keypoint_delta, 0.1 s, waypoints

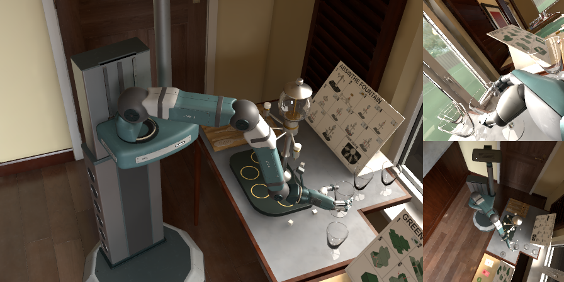R 518 1310 1170, 85 17 50, 51 0 -86, 56, tips 14 11 124, 23 83 125, 6 80 125. Base. Camera 1415, 2 67 74, 100 -4 0

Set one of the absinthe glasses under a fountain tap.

R489487491509500487494499512t502513498i500490499m500495499 B500500500
